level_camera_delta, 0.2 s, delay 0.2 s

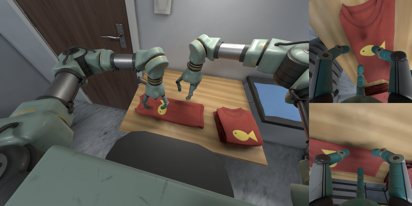R 178 461 414, -1 100 -6, 85 -2 -53, 62, tips 0 -39 146, 34 20 146, -34 19 146. L 4 460 334, 1 100 -2, 3 2 100, 62, tips 0 39 146, 34 -19 147, -34 -20 146. Base. Camera 1348, 0 81 59, 100 0 0

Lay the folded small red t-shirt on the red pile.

R462509507500467502501t500500500i500500500m500500500 L532509464503467500499t500500500i501500500m500500500 B500500500
